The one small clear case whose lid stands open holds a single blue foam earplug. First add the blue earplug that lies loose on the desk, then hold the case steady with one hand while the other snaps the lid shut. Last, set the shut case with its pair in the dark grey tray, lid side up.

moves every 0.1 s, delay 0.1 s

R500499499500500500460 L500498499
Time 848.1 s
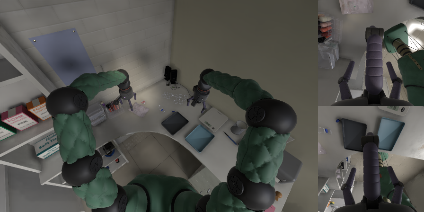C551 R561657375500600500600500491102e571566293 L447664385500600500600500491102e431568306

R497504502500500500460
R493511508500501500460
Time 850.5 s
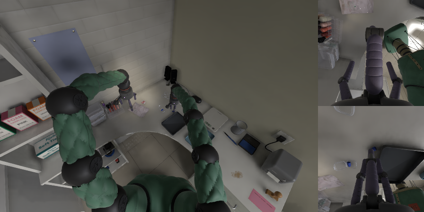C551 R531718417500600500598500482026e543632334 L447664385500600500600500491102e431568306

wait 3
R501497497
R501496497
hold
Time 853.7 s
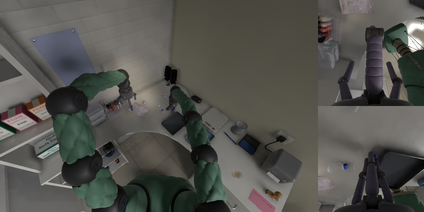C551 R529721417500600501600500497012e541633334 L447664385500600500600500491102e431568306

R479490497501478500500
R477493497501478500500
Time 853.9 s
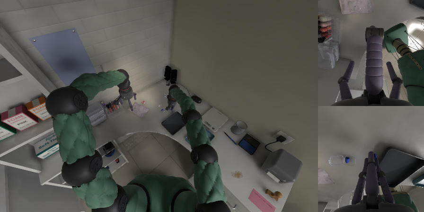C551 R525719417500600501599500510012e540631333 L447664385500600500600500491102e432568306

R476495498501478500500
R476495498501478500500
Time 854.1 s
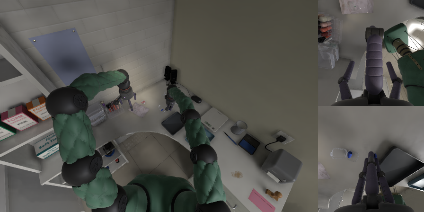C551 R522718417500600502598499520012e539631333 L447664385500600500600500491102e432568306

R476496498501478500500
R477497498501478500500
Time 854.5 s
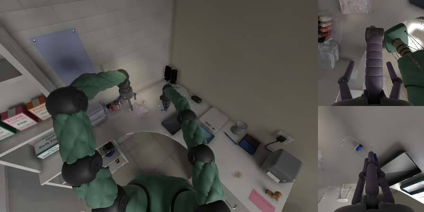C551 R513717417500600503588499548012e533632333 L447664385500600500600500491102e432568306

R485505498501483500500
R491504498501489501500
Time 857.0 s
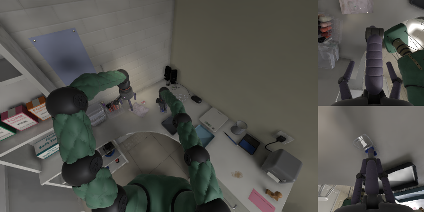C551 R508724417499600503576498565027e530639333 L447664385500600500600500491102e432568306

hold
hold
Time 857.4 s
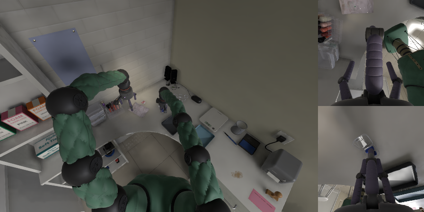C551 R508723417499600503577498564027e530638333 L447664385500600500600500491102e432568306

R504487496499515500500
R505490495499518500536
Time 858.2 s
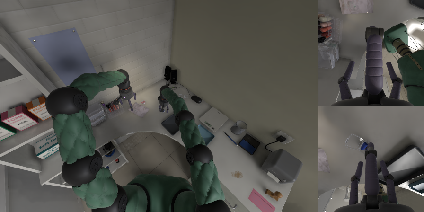C551 R510719415500600501595500531063e532633333 L447664385500600500600500491102e432568306

R504496497500509500500
hold
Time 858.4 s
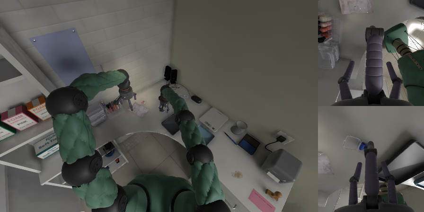C551 R511719414500600500598500520063e533632333 L447664385500600500600500491102e432568306

hold
hold
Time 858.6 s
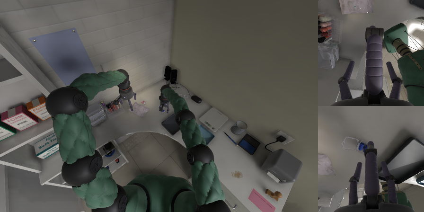C551 R511718414500600500598500518063e533632333 L447664385500600500600500491102e432568306

R501508498500502500500 L507505505500497498460
R501516497500503500500 L514512513501494496460
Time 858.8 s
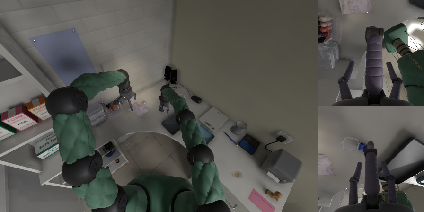C551 R511719414500600500598500518063e533632333 L447664385500600500600500491102e432568306

R501522497500503500500 L523523524501489493460
R502520499500502501482 L529531533501486490500
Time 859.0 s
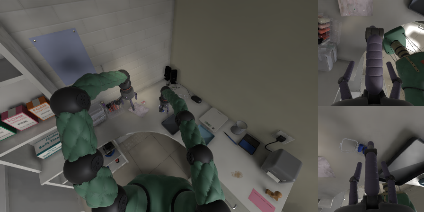C551 R511722414500600500599500516063e533634333 L450667388503600500600497495102e432569308

R501513498 L534537538501484488500
R501505498 L536539541502483487460
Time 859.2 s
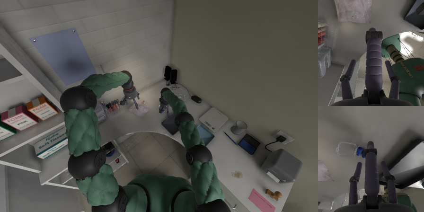C551 R511726414500600500599500514062e532638333 L456675396511599501599489506078e435577316

L537539541502482487460
L537538541502482487460
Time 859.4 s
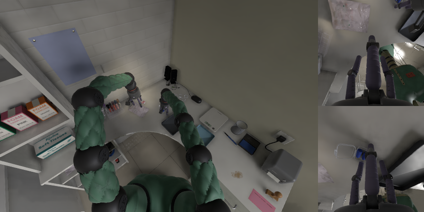C551 R511727414499600500599501514046e532639333 L461680401516599502598484514062e436581319

L538539541502482487460
L537539542502482487460
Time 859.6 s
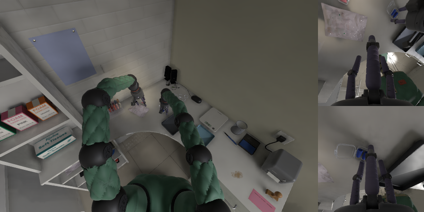C551 R511727414499600500599501514046e532638333 L469689410525597506593475527062e439592328

L537539542502482487500
L537538542502482487500
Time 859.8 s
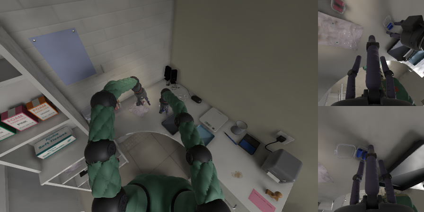C551 R511727414499600500599501514046e532638333 L475696417531595509588468536061e442601333

L537538541502481487460
L535538539503482487460
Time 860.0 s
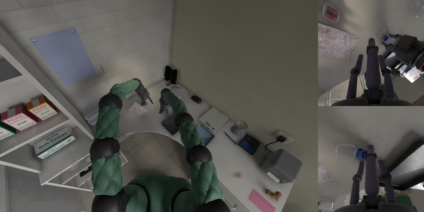C551 R511727414499600500599501514046e532638333 L479701423536593512583463543040e444605335

L531536532503484488469
L525532523502487490500
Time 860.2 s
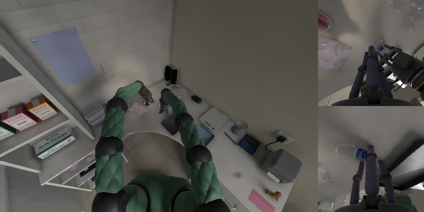C551 R511727414499600500599501514046e532638333 L487710431542589518573455552002e448620340

L521530513502489493500
L518529507502491494500
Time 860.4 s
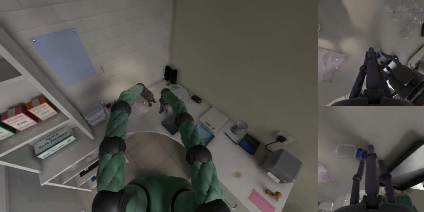C551 R511727414499600500599501514046e532638333 L490715434545587521567452557002e451627341

L515527502502492495500
L512523500501494495500
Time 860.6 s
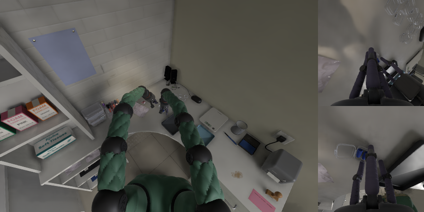C551 R511727414499600500599501514046e532638333 L493720435547585524562449559002e452630342

L508515498501496497500
hold
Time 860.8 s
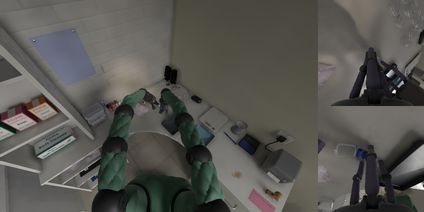C551 R511727414499600500599501514046e532638333 L494724435548584525560448561002e452632342

hold
hold
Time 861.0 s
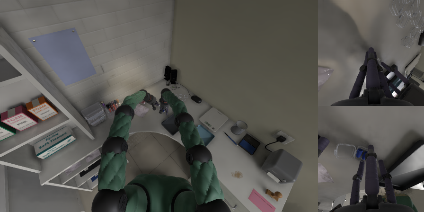C551 R511727414499600500599501514046e532638333 L495725435548584526559447561002e452633342

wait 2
L500497498
L501496497
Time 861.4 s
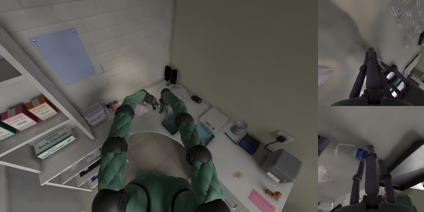C551 R511727414499600500599501514046e532638333 L495725435548584526559447561002e452633342

hold
hold
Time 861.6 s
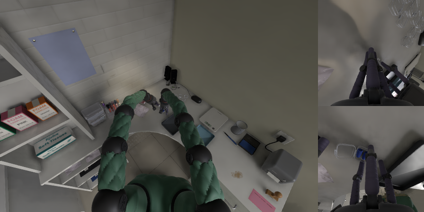C551 R511727414499600500599501514046e532638333 L495724434548584526559447561002e452632342

hold
L505498491499498499500
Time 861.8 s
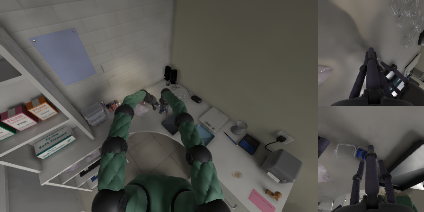C551 R511727414499600500599501514046e532638333 L495724434548584526559447561002e452632342

L509497484498497498500
L512493481495499492500
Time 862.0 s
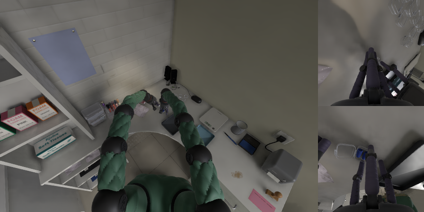C551 R511727414499600500599501514046e532638333 L496724433548584526558447562002e452631341

L511489482492502486500
L511490484489505482500
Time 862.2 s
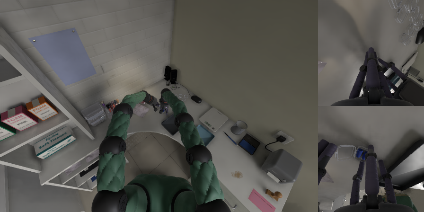C551 R511727414499600500599501514046e532638333 L498723430552582524555446564002e451628341

L511490486489506480500
L511489486489507479500
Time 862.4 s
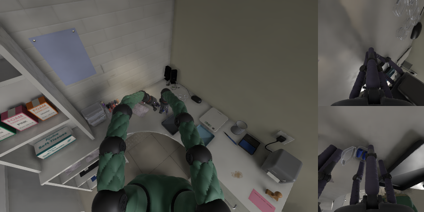C551 R511727414499600500599501514046e532638333 L500721427563576515550445567002e450632341

L511490486489506479500
L512492485490505482500
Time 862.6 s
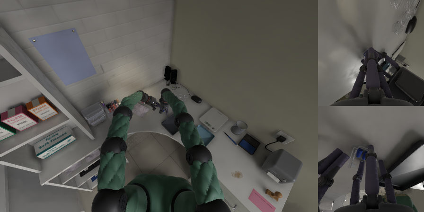C551 R511727414499600500599501514046e532638333 L502720425572568508546443569002e449638342

L512496484492504486500
L512501484495503491500
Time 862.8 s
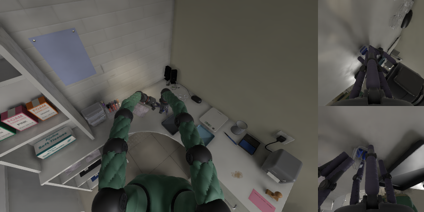C551 R511727414499600500599501514046e532638333 L504719423578562503542443571002e449643342

L510505486
L507509489
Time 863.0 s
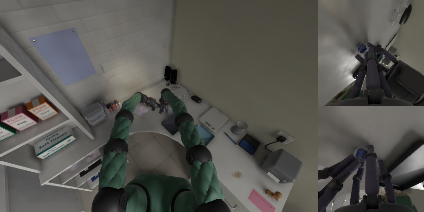C551 R511727414499600500599501514046e532638333 L506720421581559500541443571002e449645342

L504510493
L502507496
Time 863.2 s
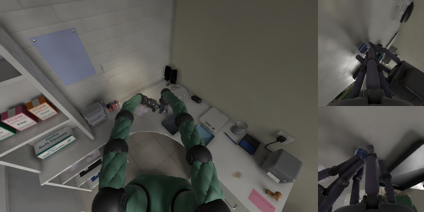C551 R511727414499600500599501514046e532638333 L506722420581559500541443571002e449645342

R501498498500500500497 L502505497
R501498498500500500496
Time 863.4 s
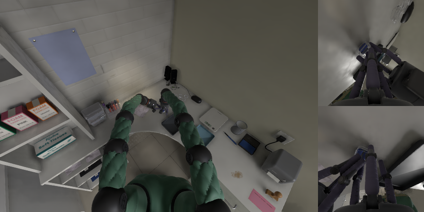C551 R511727414500600500599501514046e532639333 L507722420581558500541443571002e450646342

R501498498500500500509
hold
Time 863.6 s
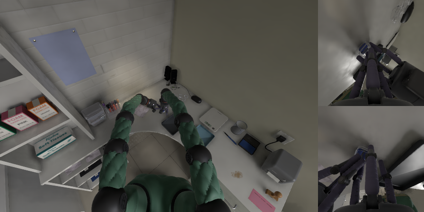C551 R511727414500600500599500514046e532639333 L507722420581558500541443571002e450646342

hold
R501498498500500500490
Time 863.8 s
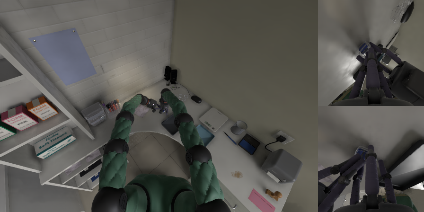C551 R511727414500600500599500514045e532639333 L507722420581558500541443571002e450646342

R501498498500500500509
hold
hold
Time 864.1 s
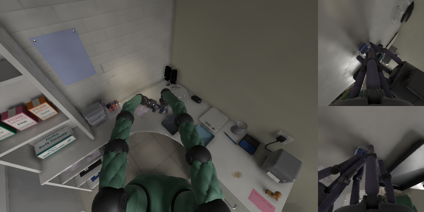C551 R511727414500600500599500514046e532639333 L507722420581558500541443571002e450647342

hold
hold
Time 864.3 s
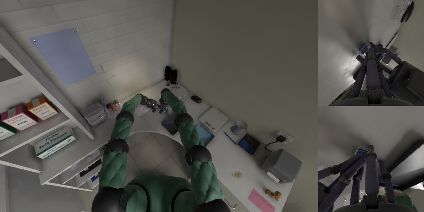C551 R511727414500600500599500514045e532639333 L507722420581558500541443571002e450647342

hold
R501498498500500500504 L499495497
L495485498
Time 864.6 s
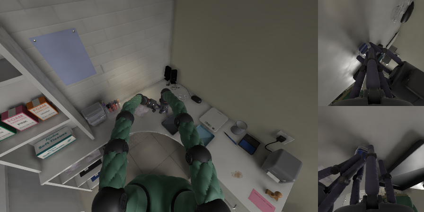C551 R511727414500600500599500514046e532639333 L507722420581558500541443571002e450646342

L482472497
L470461497501501501540
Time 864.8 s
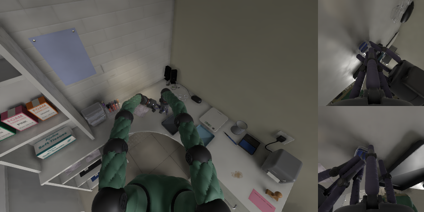C551 R511727414500600499599500514045e532639333 L505719419581559500541443571002e448642341

L464461494502504504540
R500496497 L466465490504508509540
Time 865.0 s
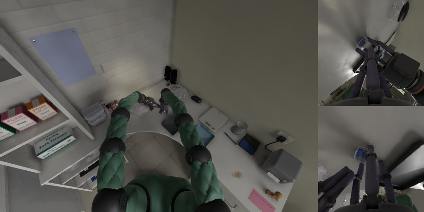C551 R511727414500600499599500514045e532639333 L500714419581559501541443571002e445638341

R501489496 L471469487506512513540
R504480494 L473470486507514515540
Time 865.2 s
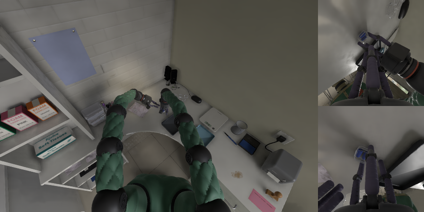C551 R511726414500600499599500514045e532638333 L493707417576565498550444566032e441627340

R509472488 L474471485507515516540
R516469479 L474472485507516517540
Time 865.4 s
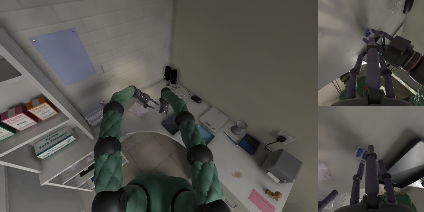C551 R512722413500600500599500514045e534632332 L488702415570572494560446559069e440620339

R524475467 L474472484507516517533
R532485457 L474472484508516517500
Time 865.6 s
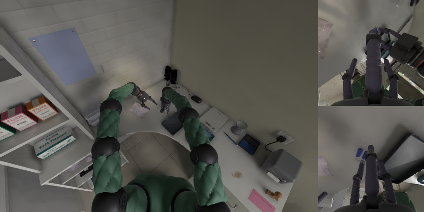C551 R516717409500600500599500514045e539621331 L484698413562578491571450550102e440614337

R536493451 L473471485508516518500
R537497450 L473471485508516518500
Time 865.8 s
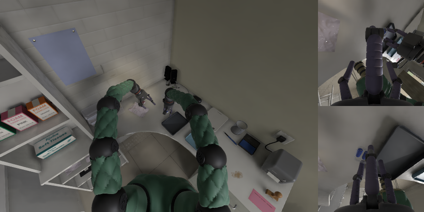C551 R521716401500600500599500514045e545611328 L479693410553584490579455541102e439607335

R535500454 L475473486507515516500
R530505459 L479477488506513514500
